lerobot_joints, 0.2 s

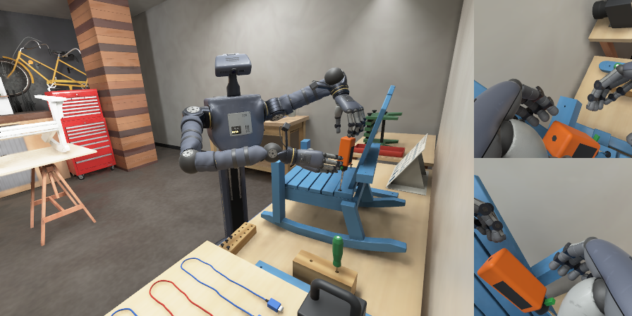R joints 67 16 -76 88 55 -18 92, 562 192 380, -20 94 -28, 98 22 2, 65, tips 15 7 124, 21 87 125, 4 87 125, -12 88 122, -28 89 109. L joints 129 57 -114 106 88 -66 45, 556 257 468, -2 -2 -100, -100 9 2, 53, tips 15 -13 125, 21 -81 125, 4 -81 126, -12 -81 122, -27 -84 109. Torso joints 720. Base. Camera 1236 -391 664, -91 29 -30, 33 94 -7
{"right_j1.pos": 66.6, "right_j2.pos": 16.1, "right_j3.pos": -76.3, "right_j4.pos": 88.1, "right_j5.pos": 55.0, "right_j6.pos": -18.3, "right_j7.pos": 91.7, "right_grip.pos": 68, "right_thumb_x.pos": 15.1, "right_thumb_y.pos": 6.9, "right_thumb_z.pos": 124.2, "right_index_x.pos": 21.1, "right_index_y.pos": 86.7, "right_index_z.pos": 125.3, "right_middle_x.pos": 4.0, "right_middle_y.pos": 87.0, "right_middle_z.pos": 125.5, "right_ring_x.pos": -12.2, "right_ring_y.pos": 87.7, "right_ring_z.pos": 121.6, "right_little_x.pos": -27.7, "right_little_y.pos": 89.2, "right_little_z.pos": 109.2, "left_j1.pos": 128.9, "left_j2.pos": 56.9, "left_j3.pos": -113.6, "left_j4.pos": 106.2, "left_j5.pos": 88.2, "left_j6.pos": -66.4, "left_j7.pos": 45.4, "left_grip.pos": 55, "left_thumb_x.pos": 14.7, "left_thumb_y.pos": -12.8, "left_thumb_z.pos": 124.8, "left_index_x.pos": 21.2, "left_index_y.pos": -80.6, "left_index_z.pos": 125.5, "left_middle_x.pos": 4.1, "left_middle_y.pos": -80.8, "left_middle_z.pos": 125.7, "left_ring_x.pos": -12.4, "left_ring_y.pos": -81.0, "left_ring_z.pos": 121.6, "left_little_x.pos": -27.5, "left_little_y.pos": -83.5, "left_little_z.pos": 109.1, "t1.pos": 719.6, "forward.pos": 0.0, "left.pos": 0.0, "turn_left.pos": 0.0}

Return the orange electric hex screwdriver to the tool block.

{"right_j1.pos": 66.6, "right_j2.pos": 16.1, "right_j3.pos": -76.3, "right_j4.pos": 88.1, "right_j5.pos": 55.0, "right_j6.pos": -18.3, "right_j7.pos": 91.7, "right_grip.pos": 68, "right_thumb_x.pos": 15.0, "right_thumb_y.pos": 7.0, "right_thumb_z.pos": 124.2, "right_index_x.pos": 21.4, "right_index_y.pos": 86.5, "right_index_z.pos": 125.8, "right_middle_x.pos": 3.8, "right_middle_y.pos": 87.5, "right_middle_z.pos": 124.9, "right_ring_x.pos": -12.2, "right_ring_y.pos": 87.5, "right_ring_z.pos": 121.6, "right_little_x.pos": -27.8, "right_little_y.pos": 89.2, "right_little_z.pos": 109.4, "left_j1.pos": 130.4, "left_j2.pos": 54.7, "left_j3.pos": -115.7, "left_j4.pos": 105.3, "left_j5.pos": 86.8, "left_j6.pos": -69.3, "left_j7.pos": 55.7, "left_grip.pos": 55, "left_thumb_x.pos": 14.8, "left_thumb_y.pos": -13.4, "left_thumb_z.pos": 124.8, "left_index_x.pos": 21.1, "left_index_y.pos": -80.7, "left_index_z.pos": 125.5, "left_middle_x.pos": 4.1, "left_middle_y.pos": -80.2, "left_middle_z.pos": 125.7, "left_ring_x.pos": -12.4, "left_ring_y.pos": -80.6, "left_ring_z.pos": 121.6, "left_little_x.pos": -27.3, "left_little_y.pos": -83.2, "left_little_z.pos": 108.8, "t1.pos": 719.5, "forward.pos": 0.0, "left.pos": 0.0, "turn_left.pos": 0.0}
